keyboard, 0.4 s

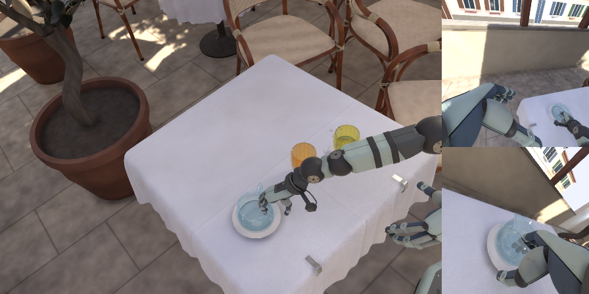R -1 1003 567, -6 99 -12, -99 -4 15, 48, tips 13 9 104, 17 70 105, 4 70 105, -11 78 102. L 225 621 335, -40 67 63, 66 -27 70, 81, tips 13 10 103, 18 -89 104, 3 -89 105, -11 -90 102. Camera 1060, -13 76 64, 99 16 0

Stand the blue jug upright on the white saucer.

R> a2 r28 w1 z8 ring 0 -4 0
